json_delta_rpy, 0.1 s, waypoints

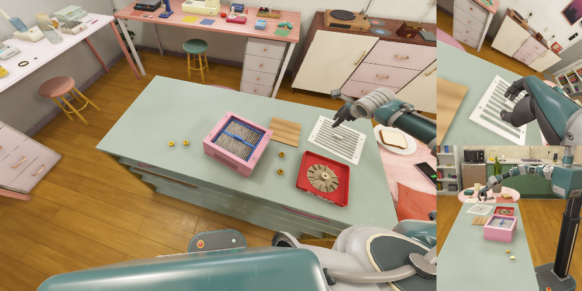R 523 -561 140, 2 1 -100, 75 -66 1, 29, tips 15 25 125, 24 68 126, 6 69 125, -10 40 66, -22 39 59. Base. Head -5 58. Camera 121 -12 667, 53 -4 -85, -9 -100 0

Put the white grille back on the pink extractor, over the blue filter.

{"arm": {"position": {"x": -4.0, "y": -22.6, "z": -8.1}, "rotation": {"roll": 0.1, "pitch": 0.1, "yaw": 1.3}, "thumb": {"thumb_x": -0.3, "thumb_y": -0.9, "thumb_z": 0.0}, "index": {"index_x": 0.0, "index_y": 0.1, "index_z": 0.0}, "middle": {"middle_x": 0.0, "middle_y": -0.5, "middle_z": -0.1}, "ring": {"ring_x": -0.1, "ring_y": 0.2, "ring_z": -0.6}, "little": {"little_x": 0.1, "little_y": 0.0, "little_z": 0.1}}, "head": {"pan": 0.1, "tilt": -0.2}}
